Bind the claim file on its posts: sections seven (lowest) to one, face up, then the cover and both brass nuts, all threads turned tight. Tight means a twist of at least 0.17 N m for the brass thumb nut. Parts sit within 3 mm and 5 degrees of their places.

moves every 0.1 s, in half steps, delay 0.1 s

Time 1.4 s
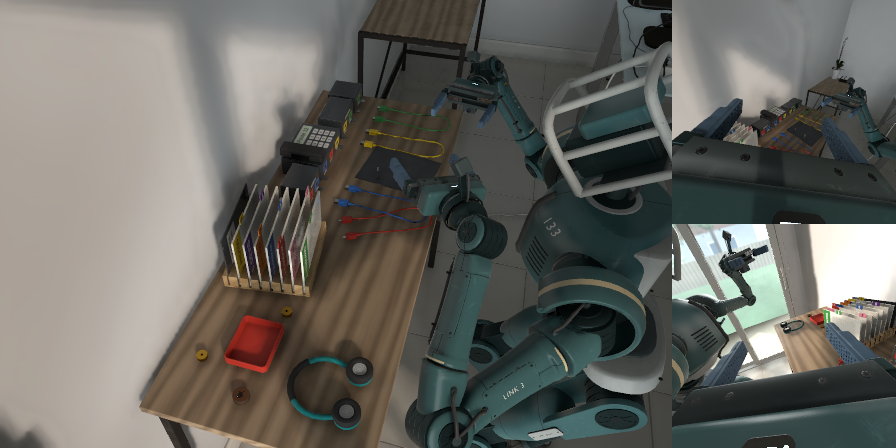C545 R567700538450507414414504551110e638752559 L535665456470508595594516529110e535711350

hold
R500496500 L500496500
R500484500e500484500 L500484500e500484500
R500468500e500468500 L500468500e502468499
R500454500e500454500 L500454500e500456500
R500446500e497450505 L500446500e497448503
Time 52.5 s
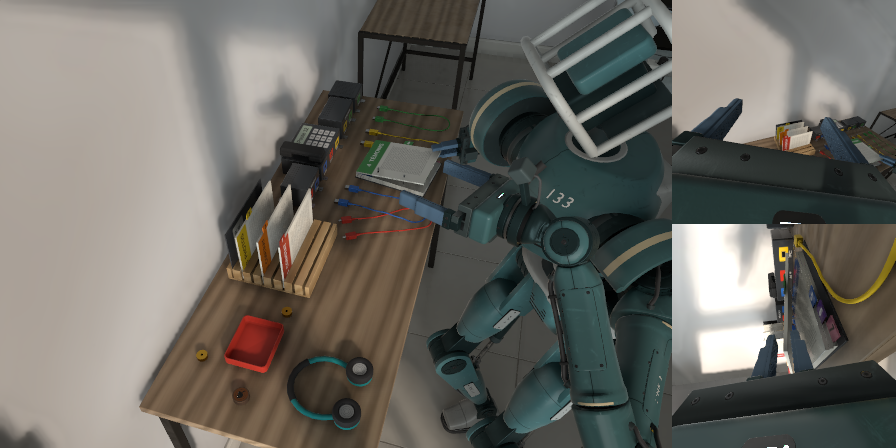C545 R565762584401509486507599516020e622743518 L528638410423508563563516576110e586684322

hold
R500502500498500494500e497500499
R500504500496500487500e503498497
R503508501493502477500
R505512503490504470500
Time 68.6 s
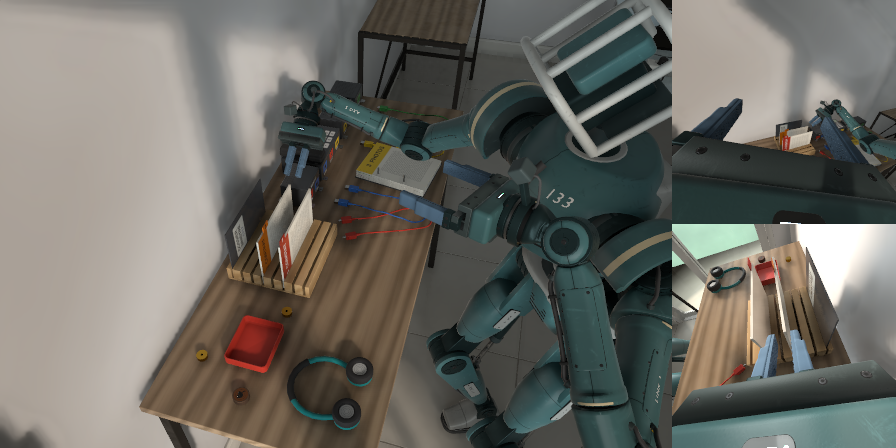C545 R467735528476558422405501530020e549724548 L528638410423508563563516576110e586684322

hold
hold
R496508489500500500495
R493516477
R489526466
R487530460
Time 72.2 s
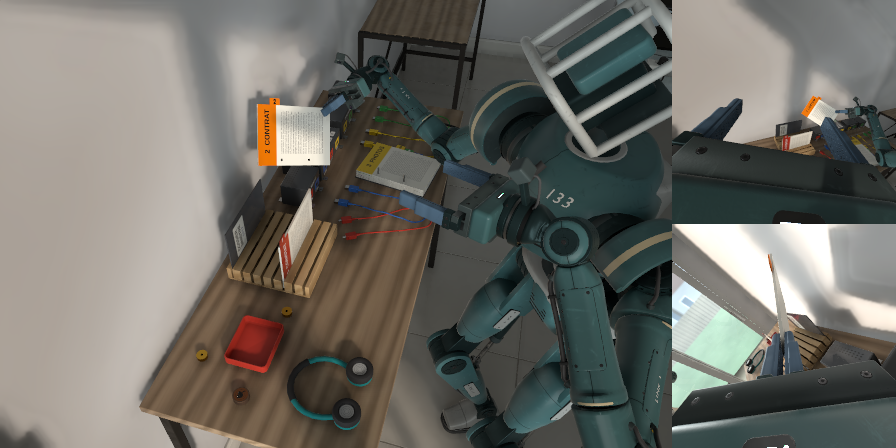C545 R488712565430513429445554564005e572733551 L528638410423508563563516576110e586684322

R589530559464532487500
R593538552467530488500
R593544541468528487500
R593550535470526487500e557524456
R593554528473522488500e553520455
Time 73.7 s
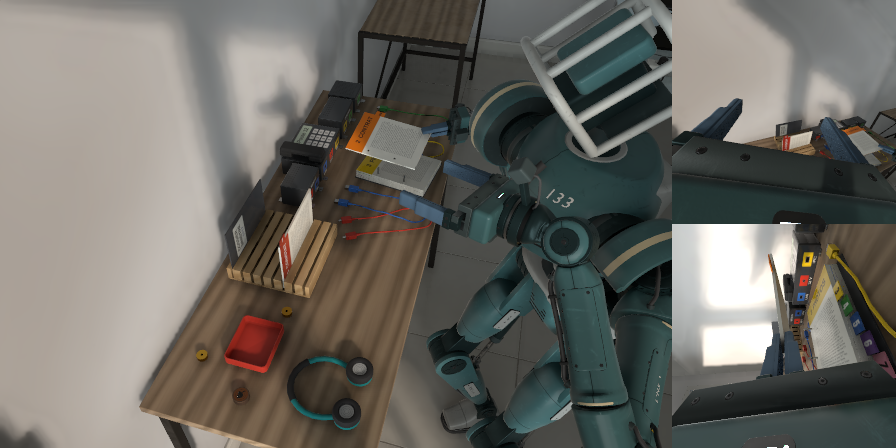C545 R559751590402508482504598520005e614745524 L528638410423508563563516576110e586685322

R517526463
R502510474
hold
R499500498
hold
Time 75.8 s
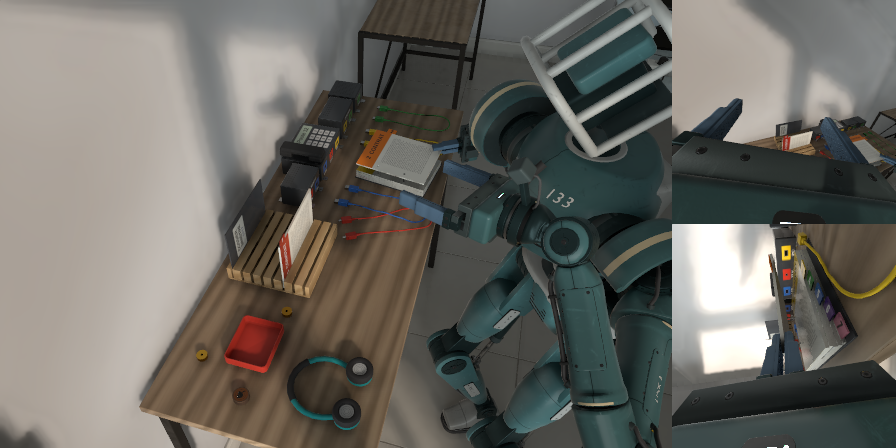C545 R565759583401509486507599515005e616746516 L528638410423508563563516576110e586684322

hold
hold
hold
R501504502
R503510501
R500514500
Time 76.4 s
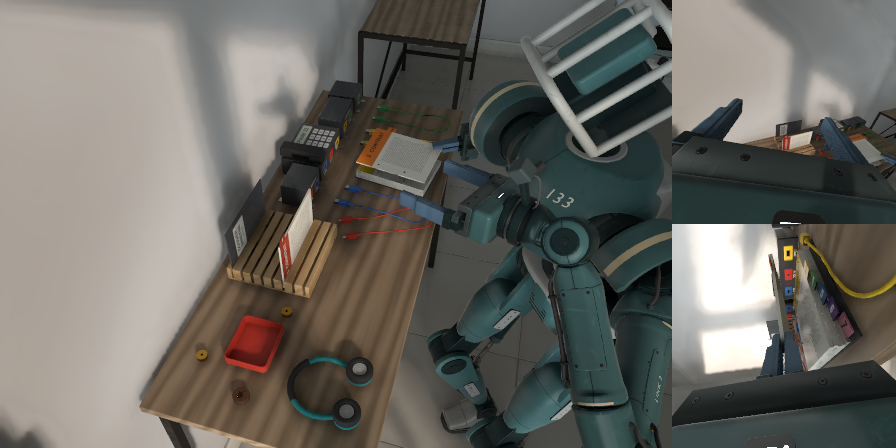C545 R565758583401509486507599515005e616746516 L528638410423508563563516576110e586684322

R500514500
R500514500502500499500
R500512500
hold
hold
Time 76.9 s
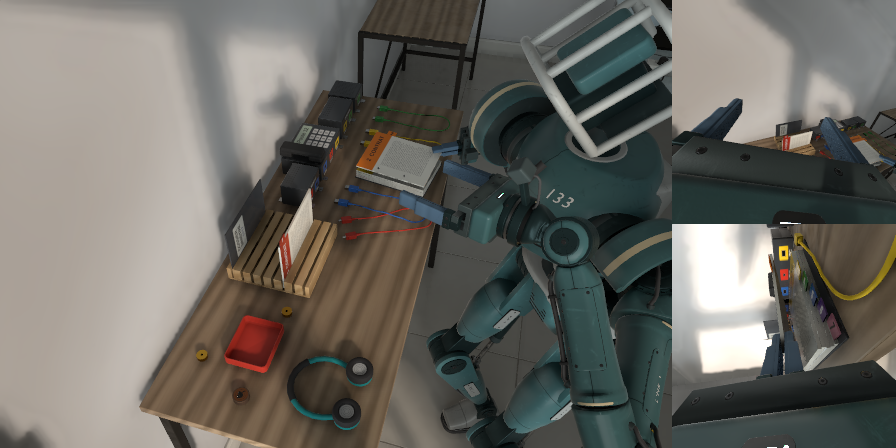C545 R565761583401509486507599515005e616746516 L528638410423508563563516576110e586684322

hold
R500500500500500500515
hold
hold
hold
hold
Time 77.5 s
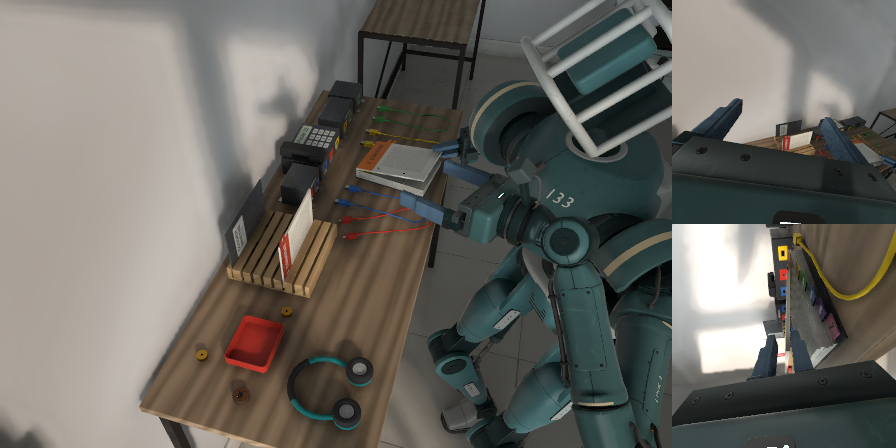C545 R565762583401510486507599515020e616746516 L528638410423508563563516576110e586684322

hold
R501502502498500494500
R503504501496502487500
R503506501493502477500
R504508501491502471500
R505508503491504467500e518492498
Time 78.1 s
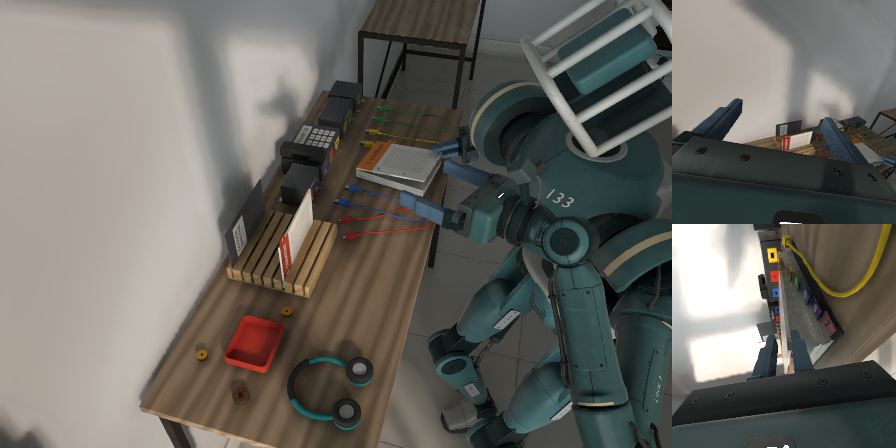C545 R565762583403520486519598512020e618745516 L528638410423508563563516576110e586684322

R507510502493504466500
R507510502495502466500
R509510501500500466500
R509508501503500470500
R513506502504500473500
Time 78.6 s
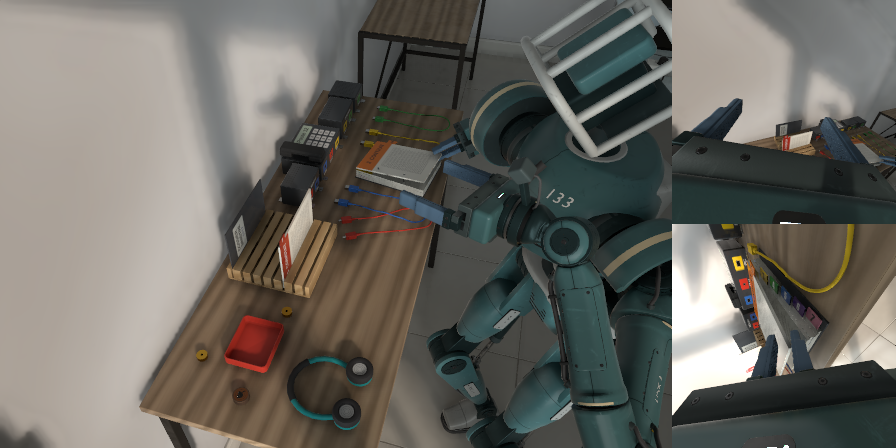C545 R567765584413548487547588507020e624742516 L528638410423508563563516576110e586684322

R527502504503500482500
R535496505
R520484496504492501500
R491472480509482508500e496502501
R457468464516470516500
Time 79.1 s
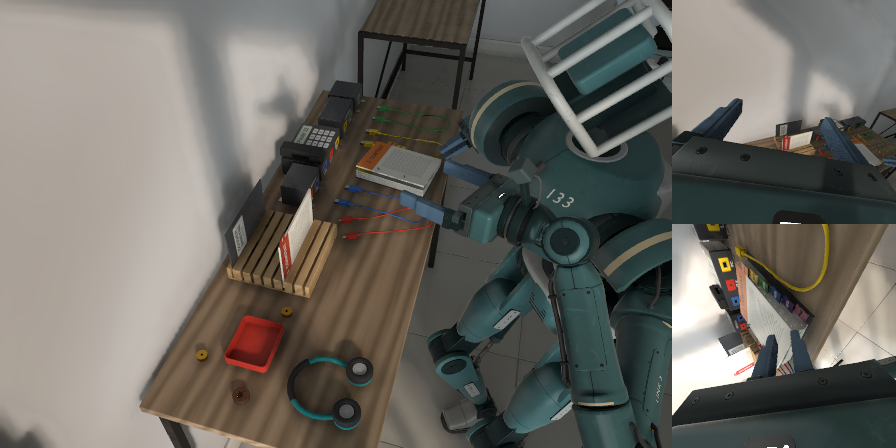C545 R572763584419556486555583512020e629739517 L529638410423508563563516576110e586684322

R434472452521460520500
R423474445524454522500
R421472444525454524500
R420472442525454524500e487504519
R422474441525454524500e483502525
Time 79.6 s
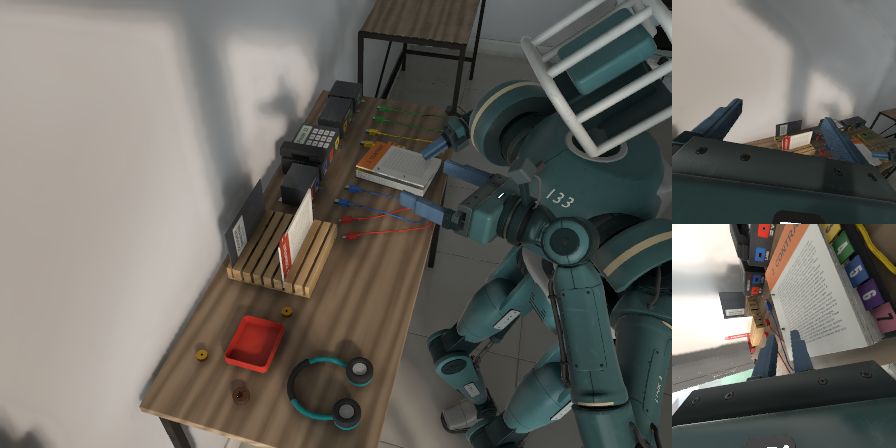C545 R555756571418546466529585544020e623742519 L528638410423508563563516576110e586684322

R424474443525454524500e470506525
R422472443525454524500e471504533
R424474443525454524500e476496544
R427476444525454524500
R427476444525454524500
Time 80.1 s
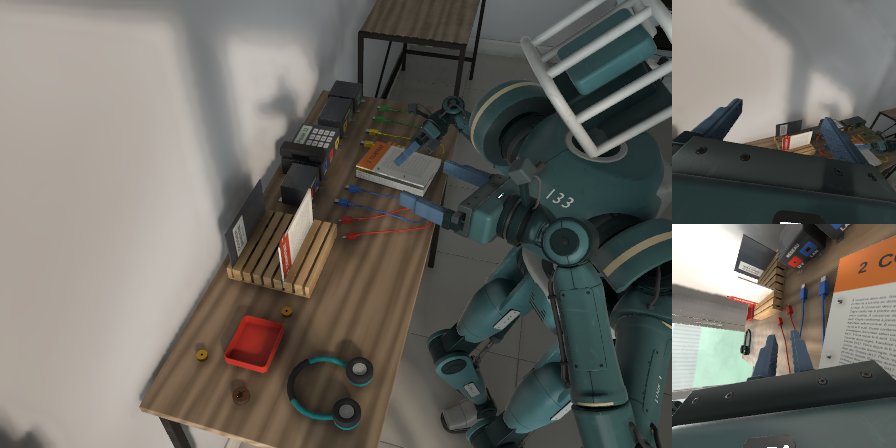C545 R535749556429540443488574566020e618742526 L528638410423508563563516576110e586685322

R425476445525454524500
R425476445525454524500e450490559
R424478447525454524500e447484562
R424478449526456523500e431486554
R421478452527456525500
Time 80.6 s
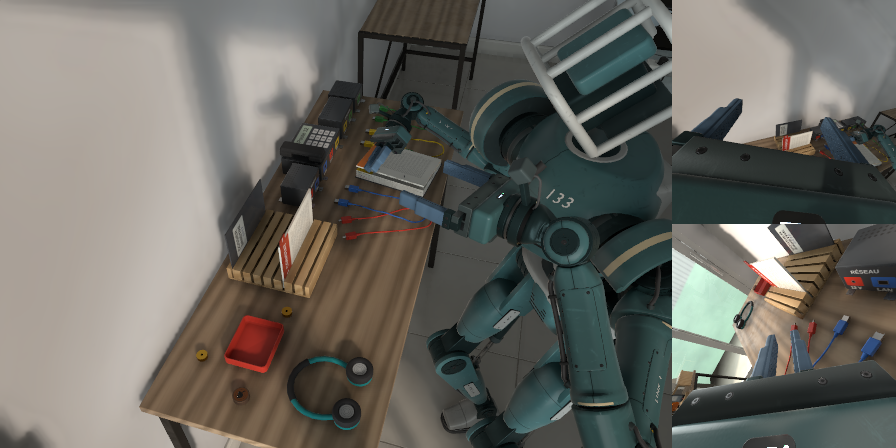C545 R515743542448542425446551566020e605741540 L529638410423508563563516576110e586685322

R417480453528458527500
R416482456526458527500
R415480458526458527500
R414482461528460527500
R422484467525466525500e408468515
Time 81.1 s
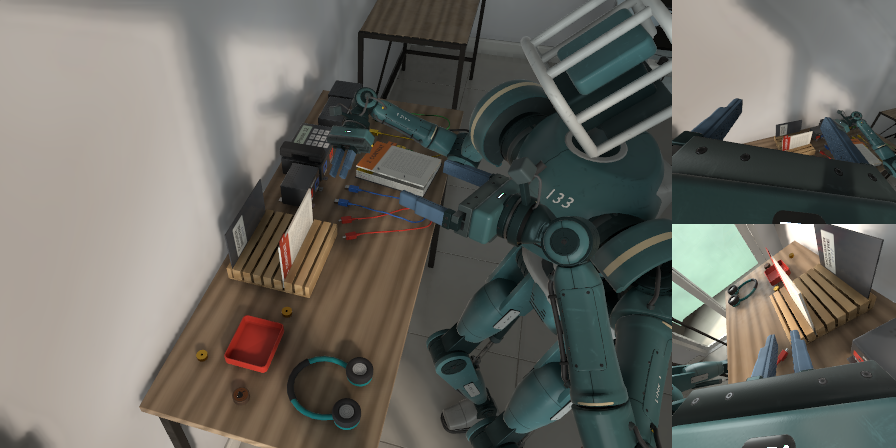C545 R493738530468551420414520547020e581735550 L528638410423508563563516576110e586684322

R434486473520472521500e424472506
R454488481513482515500e446478503
R471490488509490508500e467484502
R485494494506494504500
R492496496
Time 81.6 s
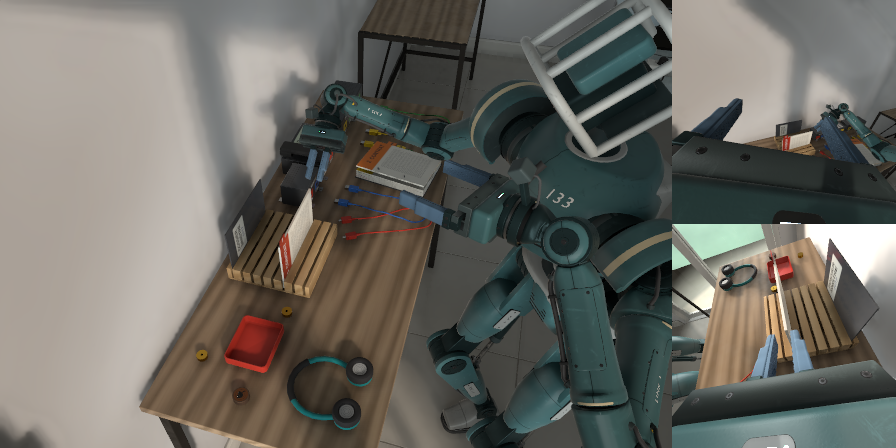C545 R480735524476558422405502531020e563728553 L528638410423508563563516576110e586684322

hold
hold
hold
R496508489500500500495
R493518477501500502500
R488526464
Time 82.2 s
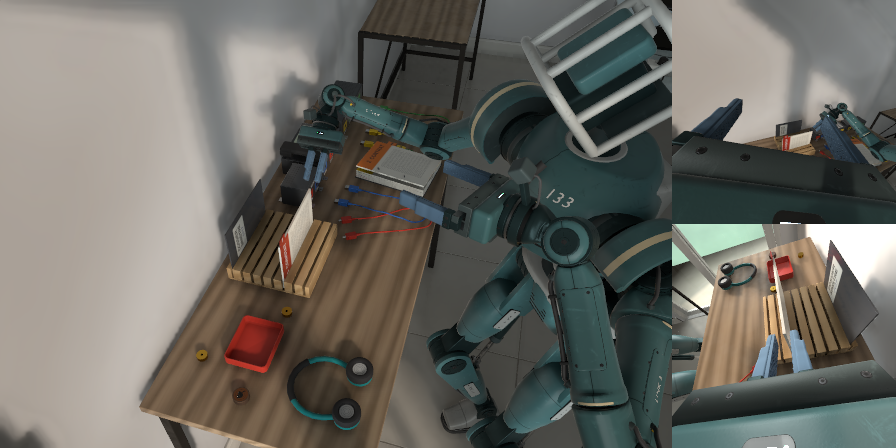C545 R479736523476558422405501530015e562728553 L529638410423508563563516576110e586684322

R487530460
R488528462
R490522470501500502500
R494512483
hold
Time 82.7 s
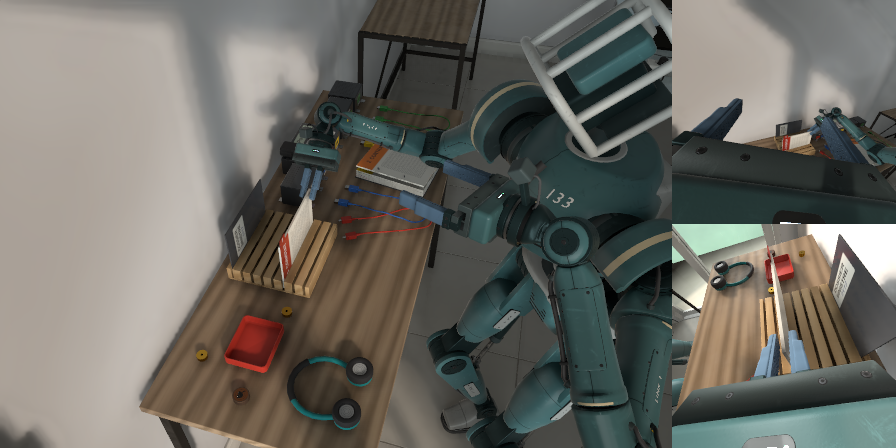C545 R476743514476559423405500530015e561731549 L528638410423508563563516576110e586684322

hold
hold
R500500500500500500485
hold
hold
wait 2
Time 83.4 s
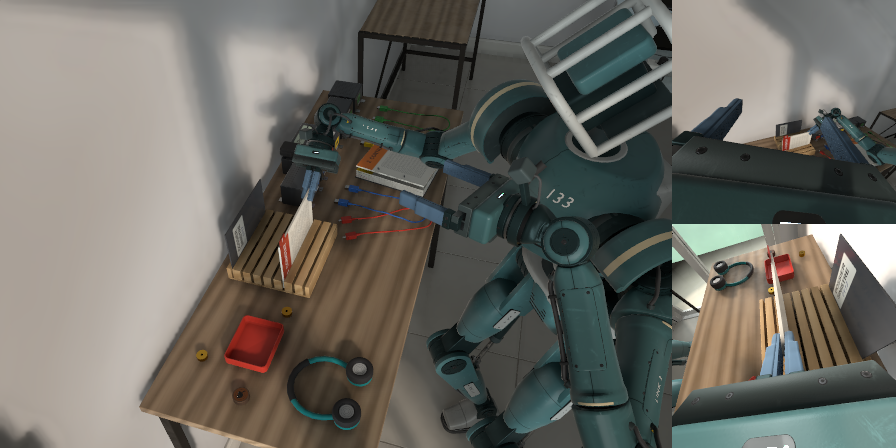C545 R476743513476559423405500530005e561732548 L528638410423508563563516576110e586684322

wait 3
R500480500
R501458502
R501432508497502499500e485484511
R508420518495506497500e489482512
R530432532489518491500e521498514
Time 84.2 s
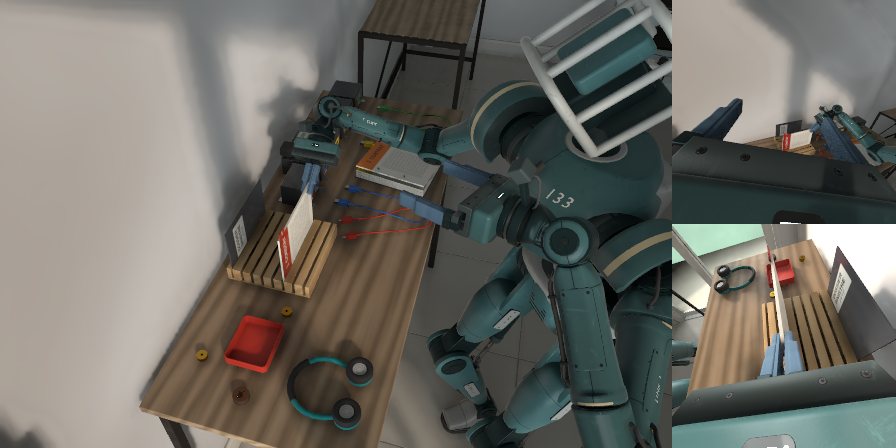C545 R476735514476559423405501530005e560729550 L528638410423508563563516576110e586685322

R554456541480532485500e559518508
R569474549473540482500e583536496
R574480552470544480500e588538486
R575488555468544479500e589538477
R578492557466544480500e587534469
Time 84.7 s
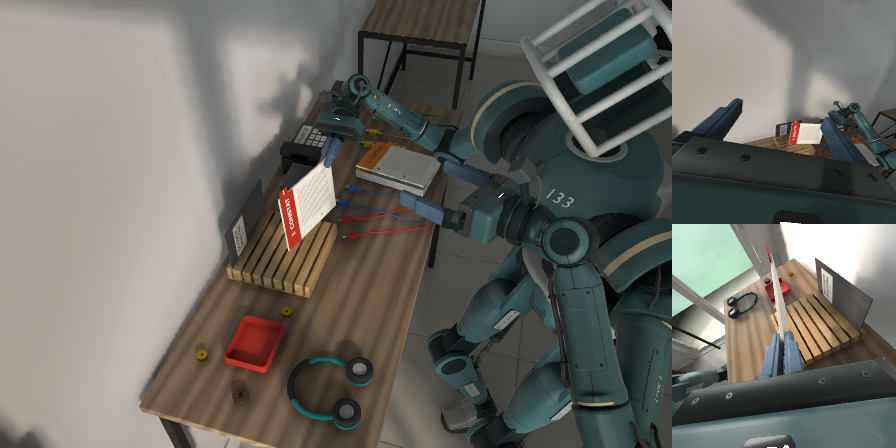C545 R489724525460549423418519554005e574734551 L528638410423508563563516576110e586685322

R579498560465542482500e586532459
R579506562465542482500e582528454
R578512565463542485500
R578518565461542485500
R581524566460540488500
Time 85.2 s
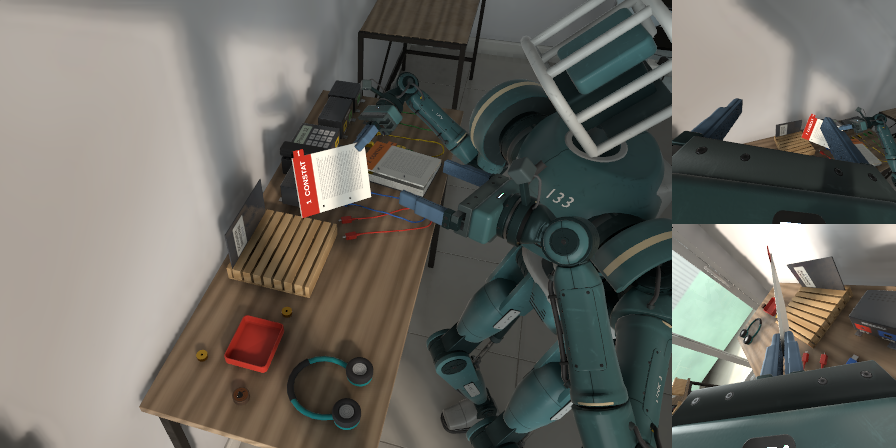C545 R509723541438535430448549570005e596742541 L528638410423508563563516576110e586684322

R581530568459540490500
R580534571460538492500
R580538571460538492500e545506450
R580540571460538492500
R577542569460538492500
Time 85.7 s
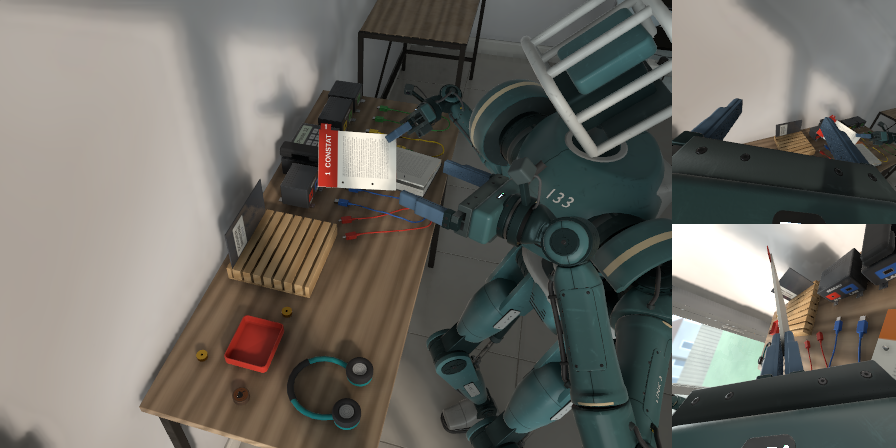C545 R530731558418519446478577560005e612744527 L528638410423508563563516576110e586684322

R578542571460538492500
R581542572460538494500
R580540571462538493500e523494482
R577544567462536493500e518494486
R569554551469530495500e515496487
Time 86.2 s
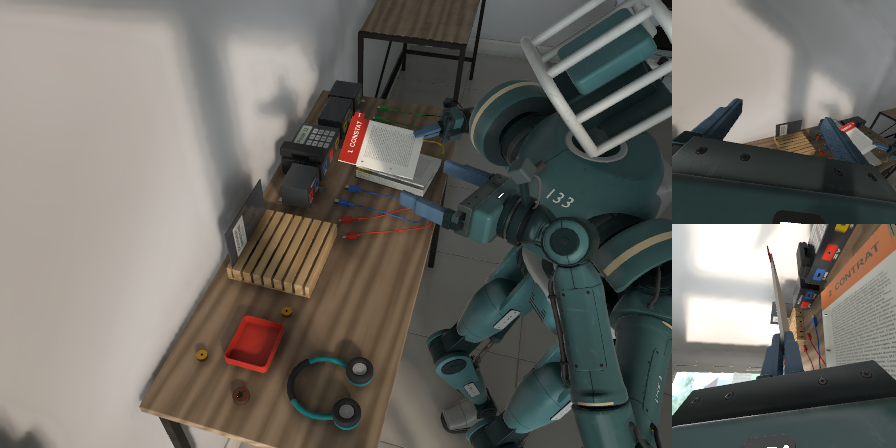C545 R551742577405510472500594533005e621743519 L528638410423508563563516576110e586684322

R561564531478522497500e510498486
R542560507487512498500
R523548494
R508526493
R501508497
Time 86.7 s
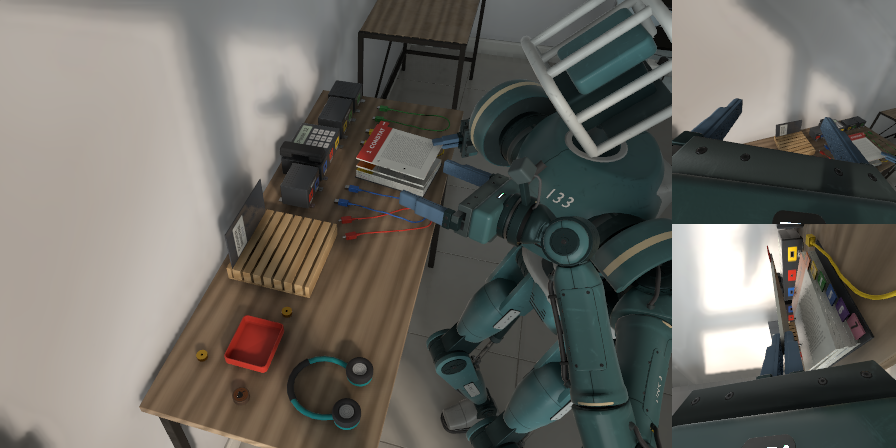C545 R565756584401509487507599515005e623742516 L528638410423508563563516576110e586684322

hold
hold
R497506499
R496512499
R496516501
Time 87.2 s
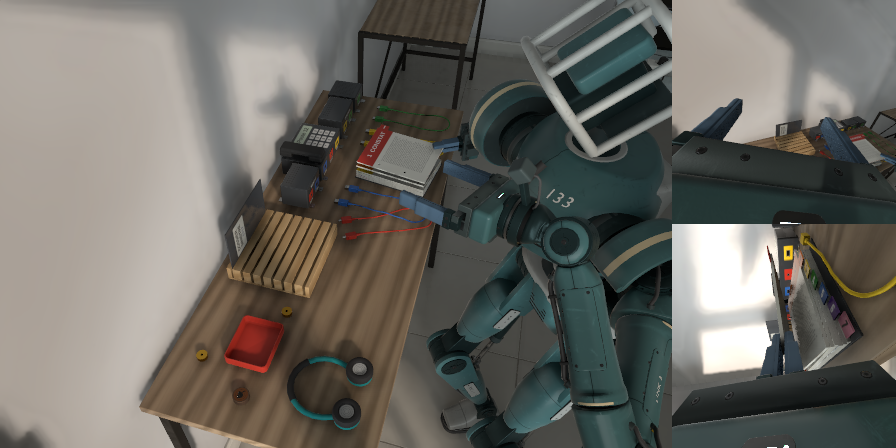C545 R565758583401510486508599515005e623742516 L528638410423508563563516576110e586684322

R498514501
R500514500
R500514500
hold
hold
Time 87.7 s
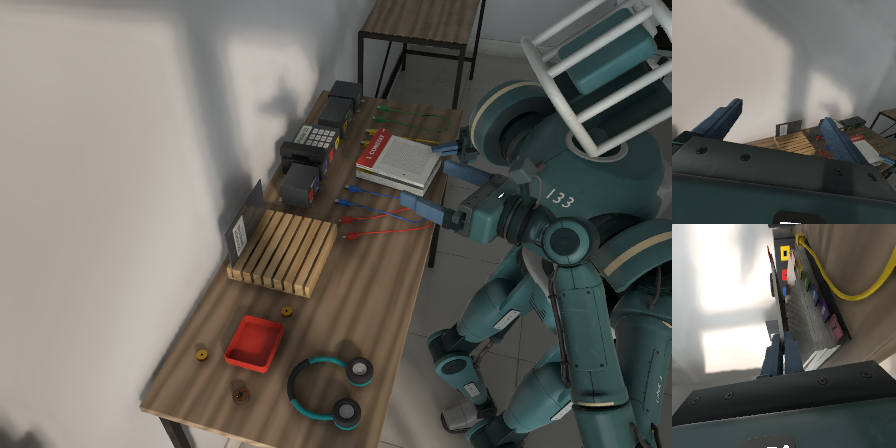C545 R564761583401507486506599514005e622743517 L529638410423508563563516576110e586684322

hold
R499496498
R499486498
R499480498
R502478499
hold
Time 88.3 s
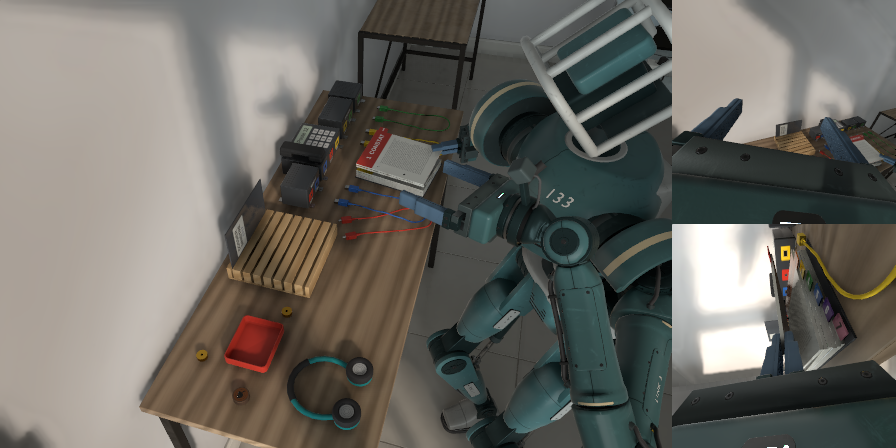C545 R564759583401510486508599515005e623742516 L528638410423508563563516576110e586684322

R500494500
hold
hold
R498506501
R498512501
R498514501
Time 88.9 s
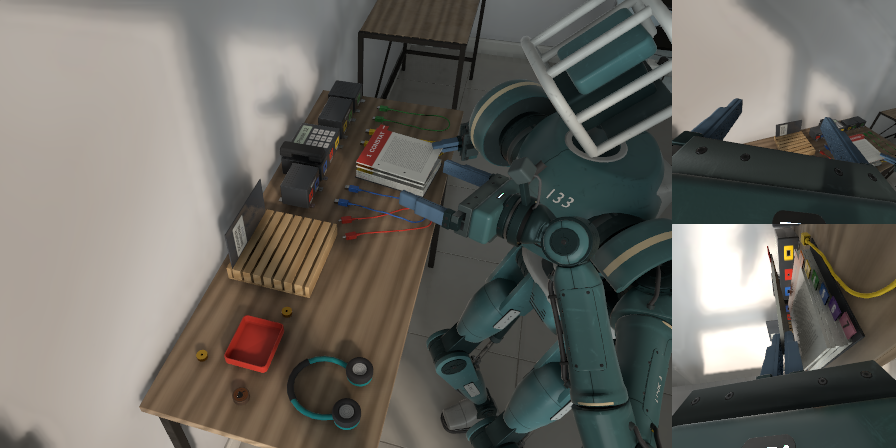C545 R564758583401510487508599515005e623742516 L528638410423508563563516576110e586684322

R500512500
R500512500
R500512500
R500510500
hold
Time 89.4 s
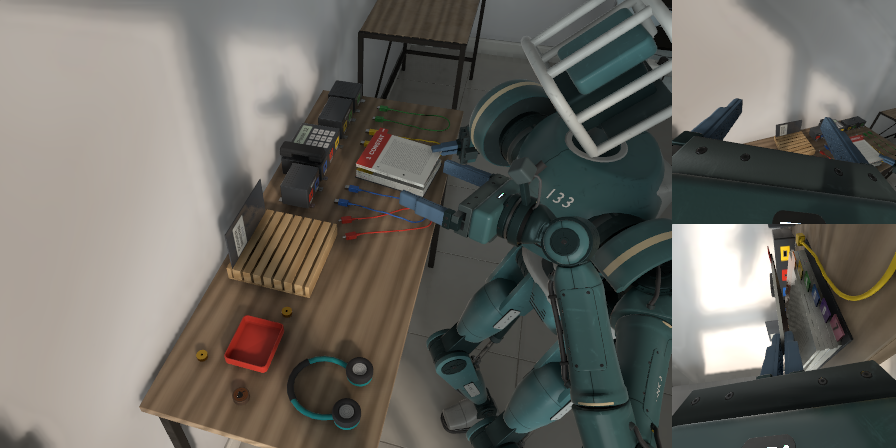C545 R564761583401508486506599514005e622743517 L529638410423508563563516576110e586684322

hold
hold
R499494498
R499486498
R500480500e501500497
R502478499501498502500e497502499
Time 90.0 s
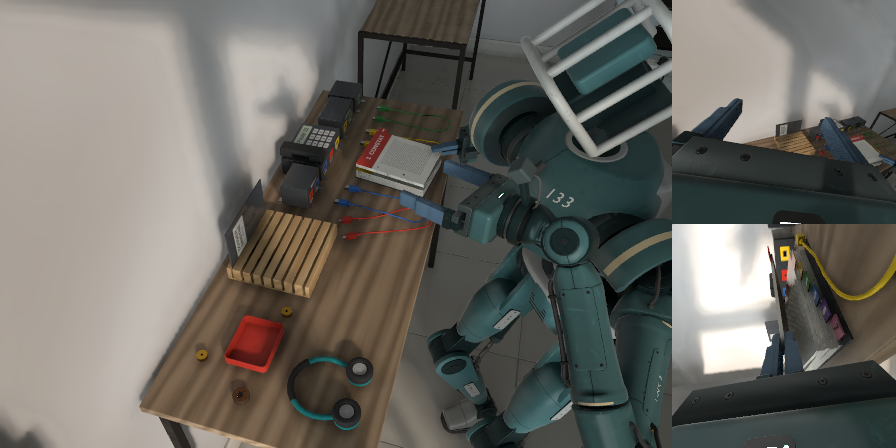C545 R564760583401509487507599515005e623742517 L528638410423508563563516576110e586684322

R500484500
hold
hold
hold
R500506500500502500500
R502512499
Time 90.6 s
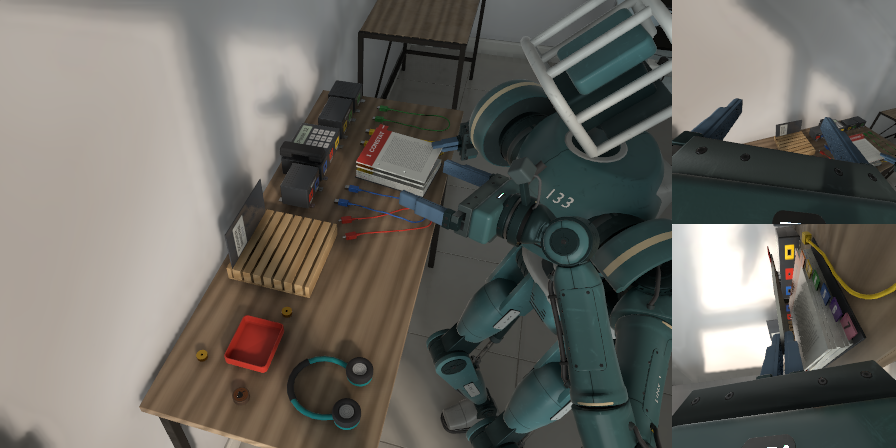C545 R564757583401509486507599515005e622743517 L528638410423508563563516576110e586684322

R502516499
R501514502
R501514502
R500512500502502499500
hold
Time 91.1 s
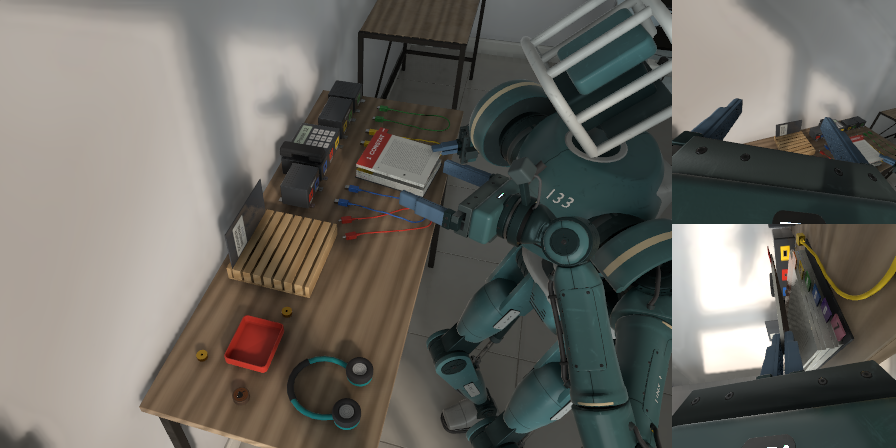C545 R564760583401509486507599514005e622743517 L528638410423508563563516576110e586684322

hold
hold
hold
R500494500
R500486500
R500480500
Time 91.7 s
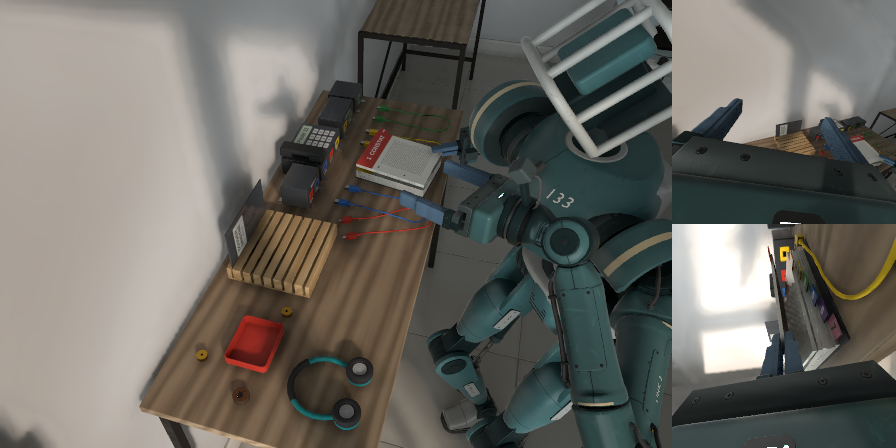C545 R565761583401509487507599514005e622743516 L529638410423508563563516576110e586685322

R500478500
hold
R500494500499500503500
hold
hold
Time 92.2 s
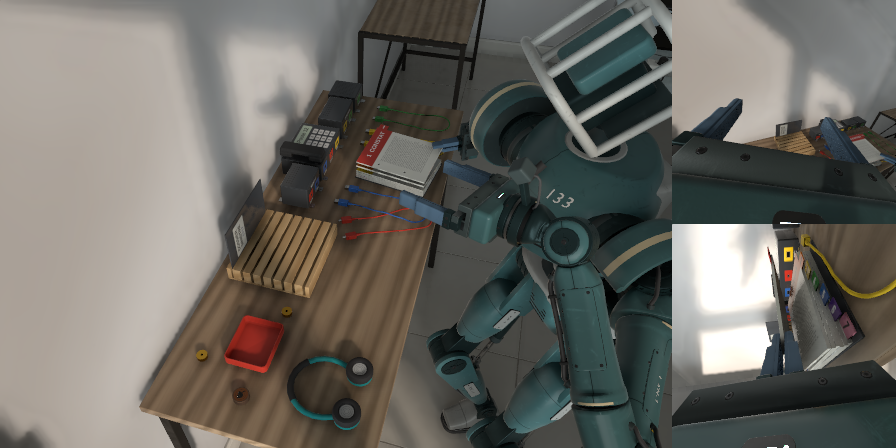C545 R565757583401510487508599515005e623742516 L528638410423508563563516576110e586684322

R500506500
R500512500499500503500
R500516500
R498514501
hold
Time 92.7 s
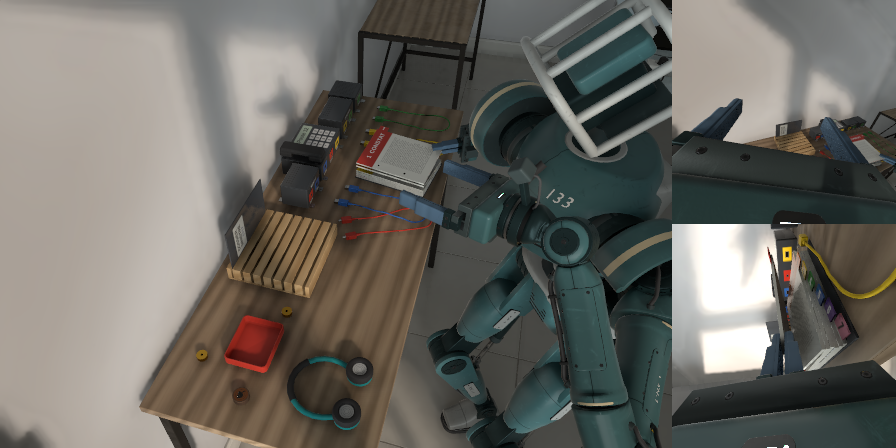C545 R565759583401509487507599515005e622743516 L528638410423508563563516576110e586684322

hold
hold
R502504499498500501500
R503508501495500504500
R501510502493500504500
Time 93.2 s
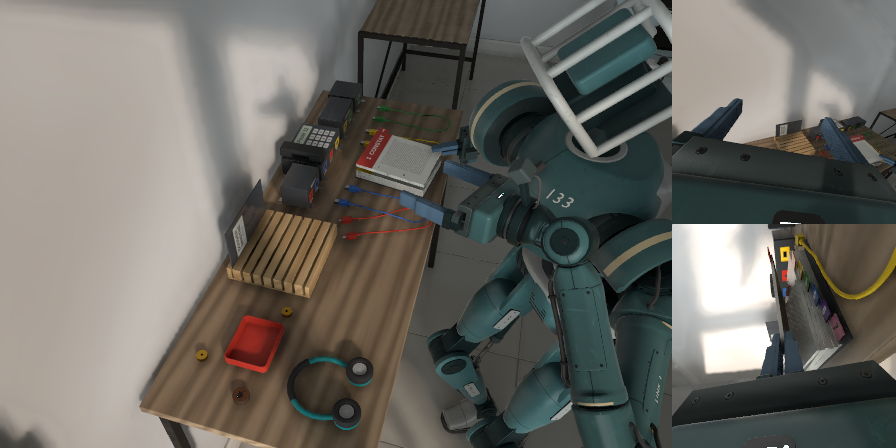C545 R565761583401508487506599513005e622743516 L528638410423508563563516576110e586684322

R501512502493500504500
R500512500493500504500
R500510500495500504500
hold
R500502500500500500500
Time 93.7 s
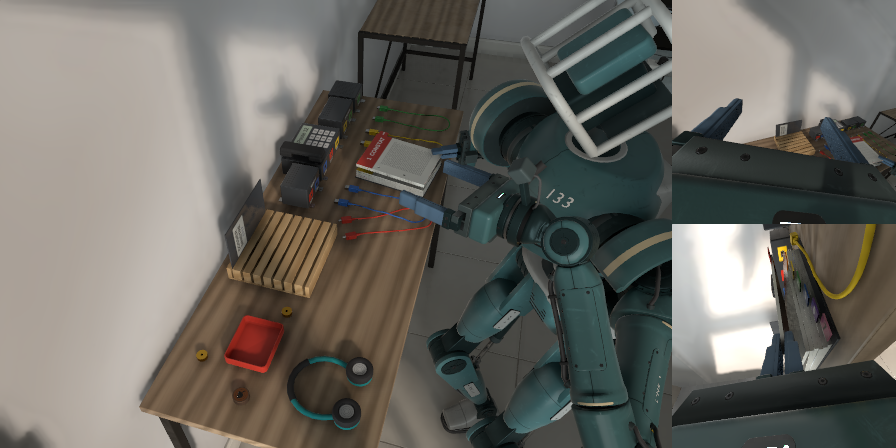C545 R565763584401503486502600506005e621743518 L528638410423508563563516576110e586684322

hold
hold
R500500500500500500510
hold
hold
hold
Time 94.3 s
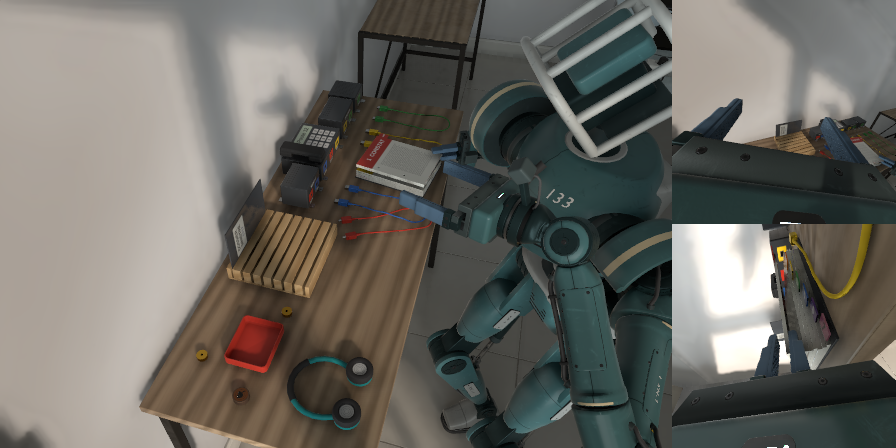C545 R565763584401503486502600506015e621743518 L528638410423508563563516576110e586684322

hold
hold
hold
R511500503
R523502505502500499500
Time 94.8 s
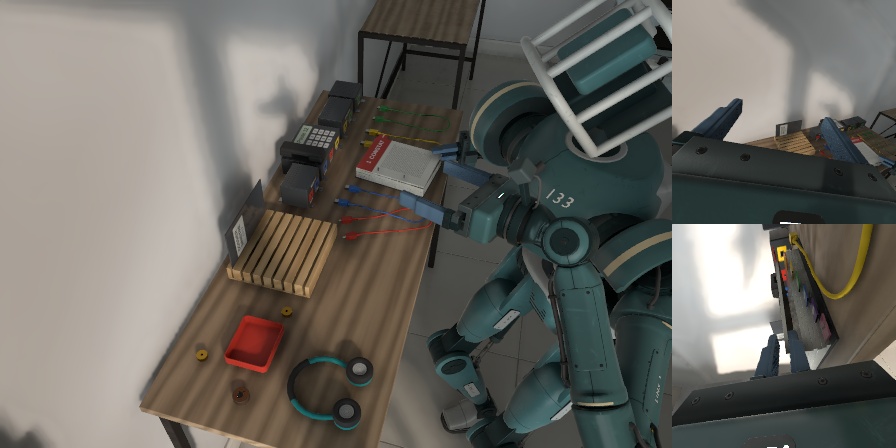C545 R565763584401503486502600506015e621743518 L528638410423508563563516576110e586684322

R531502505501500497500
R533502504
R527504504497500499500
R518506503496500499500e498498507
R509508501494500500500
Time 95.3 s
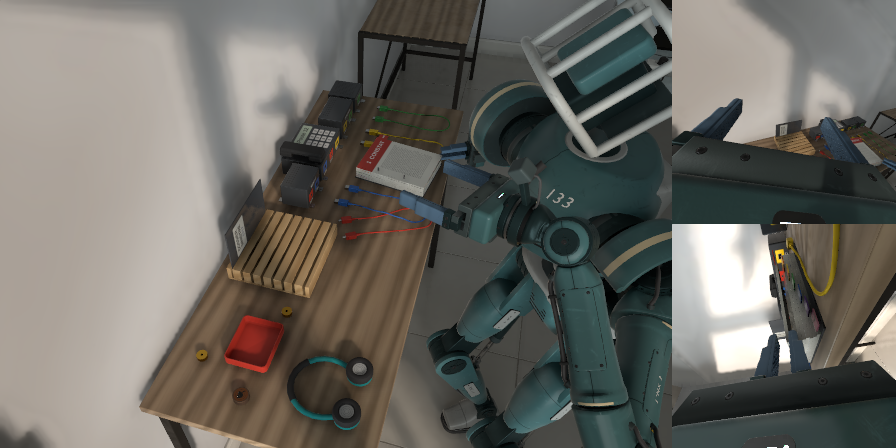C545 R572764585401504486504600506015e623741520 L529638410423508563563516576110e586684322

R503510501492500501500
R498508501
R496504499496500499500
R493500498
hold
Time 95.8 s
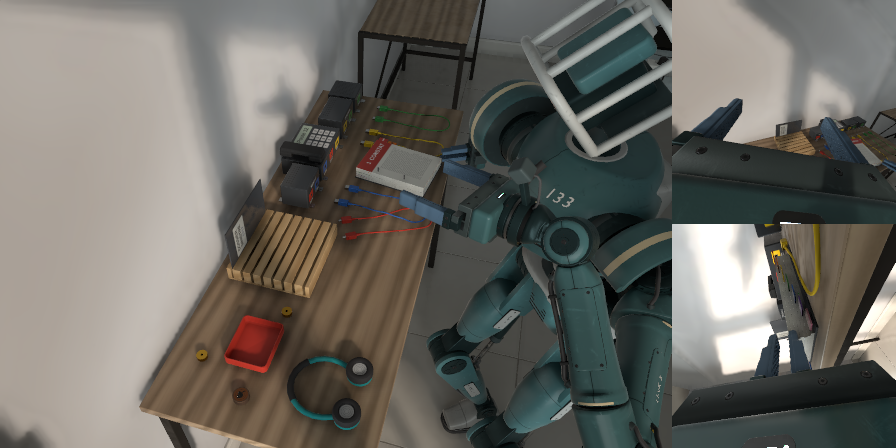C545 R572766585401504486504600500014e622741521 L528638410423508563563516576110e586684322

R493500498
hold
R500500500
R506500500
R507500502
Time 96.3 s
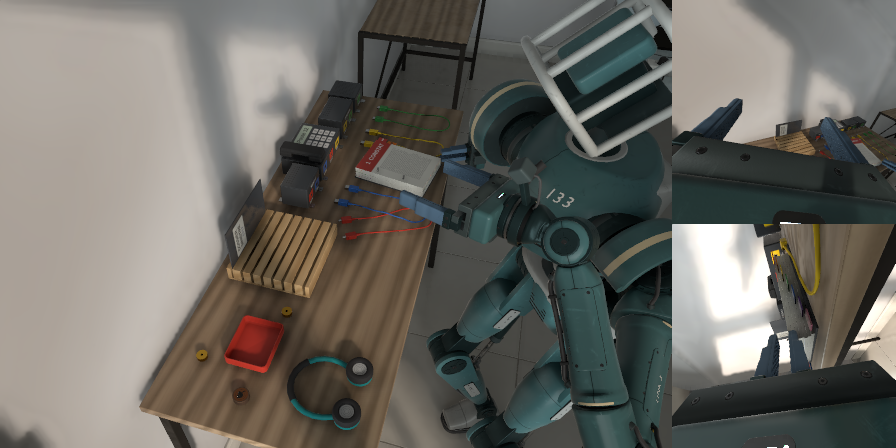C545 R572766585401504486504600500015e622741521 L528638410423508563563516576110e586684322

R504498501
hold
hold
R503494501501500496500
R504488501503500489500
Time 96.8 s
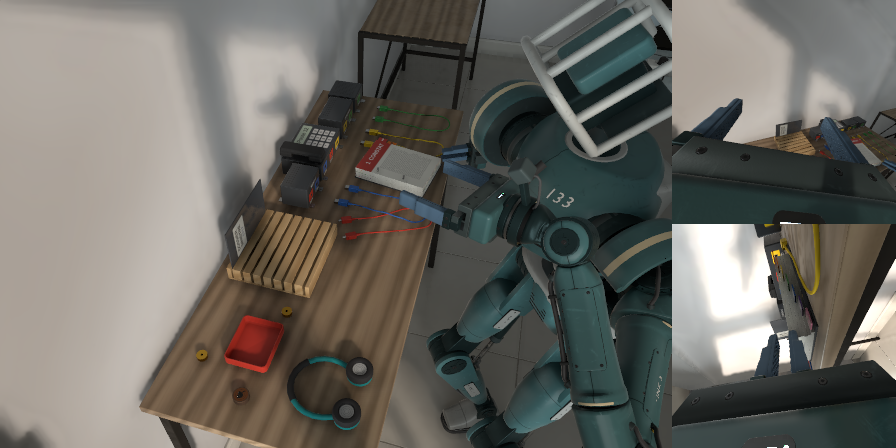C545 R573766585401504486504600500015e623741521 L528638410423508563563516576110e586684322

R507484502504500480500
R506480500503498478500
R496474495506494485500
R479470488511488496500
R452466476521478506500
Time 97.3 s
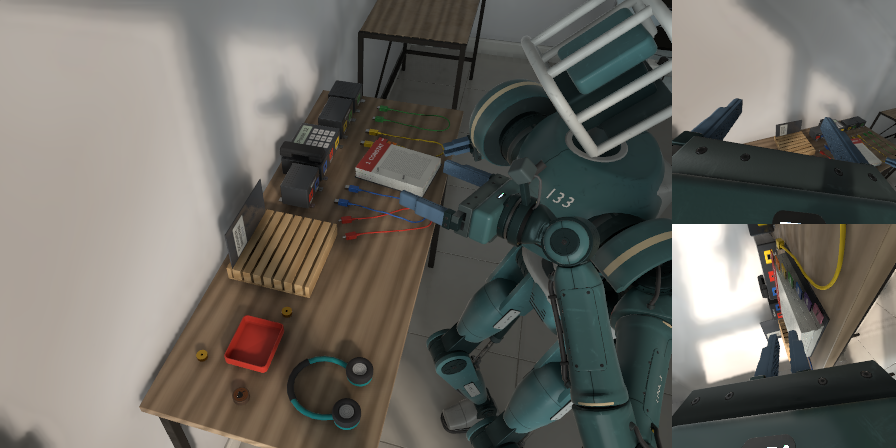C545 R573760584403518484518598505015e628739519 L529638410423508563563516576110e586684322

R426466467528468514500e470516516
R409466460532462519500e457520523
R406466457534460520500e452518528
R405464455535460522500e463504535
R406464457535460522500e470498543
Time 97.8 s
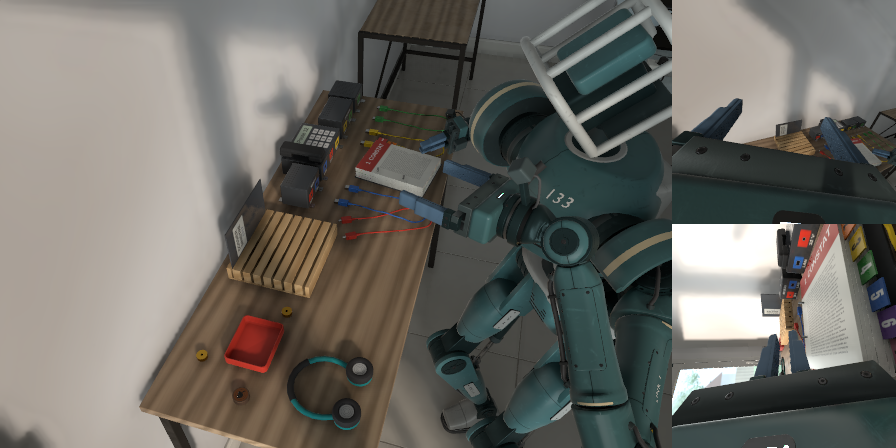C545 R553752575409513460499594534015e621742523 L528638410423508563563516576110e586684322

R406466457534460520500
R406468457534460520500
R406468457534462520500e455490555
R404472458536464520500e452486558
R404476458535464518500e438486554
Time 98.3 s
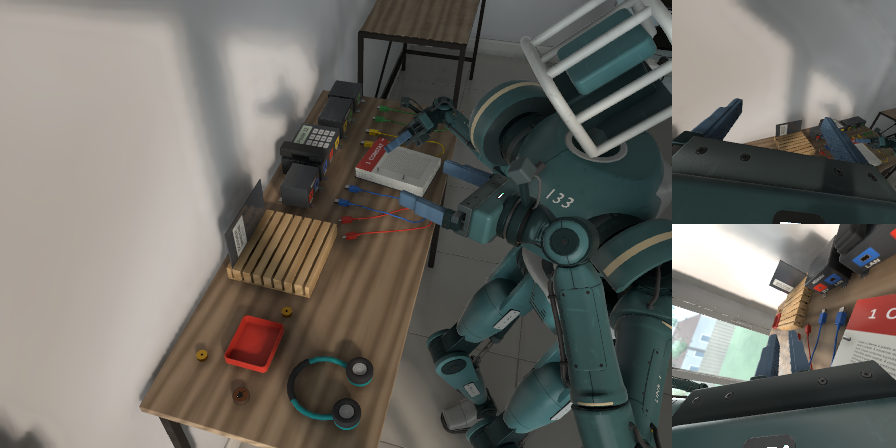C545 R528743564426514434466577554015e610741536 L528638410423508563563516576110e586684322

R403478460533464519500e421488549
R403480460533466519500e416484545
R403482460533466519500e413480541
R403482460533468519500
R403484460532470519500
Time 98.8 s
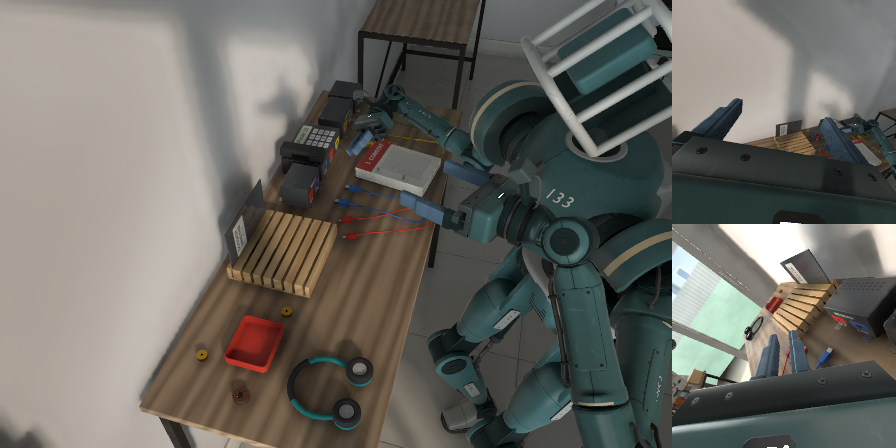C545 R502738553447526419436551558015e590737548 L529638410423508563563516576110e586684322

R401486461532470519500
R399490462531470517500
R399490462533470517500e395450513
R400490463533472519500e393448501
R400490463532472519500e390442492
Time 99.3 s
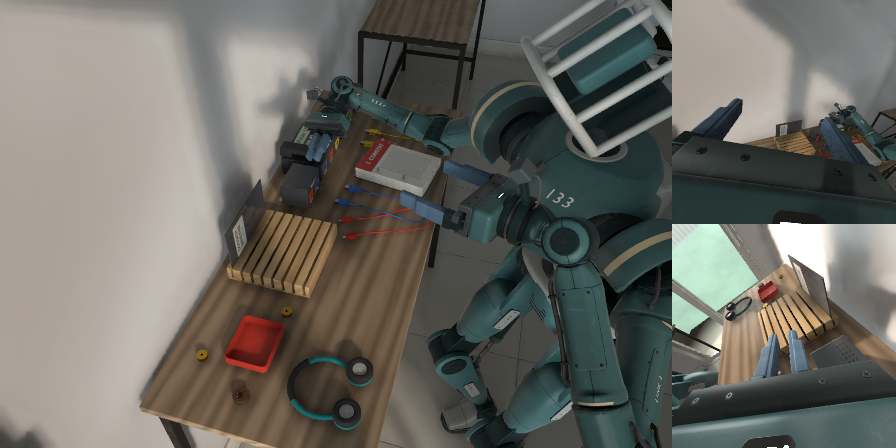C545 R477735543465543417415523547015e565726556 L528638410423508563563516576110e586684322

R398492464531472517500e388436480
R401496467526476515500e390434467
R408502471521482512500e399432455
R428508479513490508500e421442457
R449510485506496504500
